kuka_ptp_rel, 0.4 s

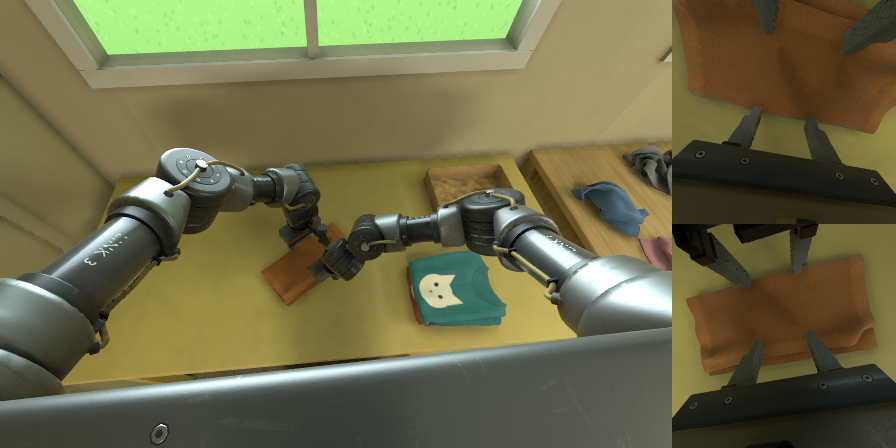R joints 54 12 -103 86 -34 -46 106, 470 1 842, 37 26 -89, 56 -83 -1, 60. L joints 71 -8 -127 51 -53 -3 11, 554 57 840, 11 8 -99, -57 82 0, 60. Torso joints 922. Base. Head -6 57. Camera 120 -7 1604, 54 -5 -84, -10 -100 0

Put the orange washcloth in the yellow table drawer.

R: PTP_REL {A1 -0.95, A2 -0.61, A3 -1.25, A4 -2.64, A5 3.03, A6 1.19, A7 -2.15}
L: PTP_REL {A1 -3.10, A2 -0.44, A3 2.62, A4 -4.85, A5 -0.48, A6 -1.35, A7 -4.38}
SET_torso({t1 1.4})
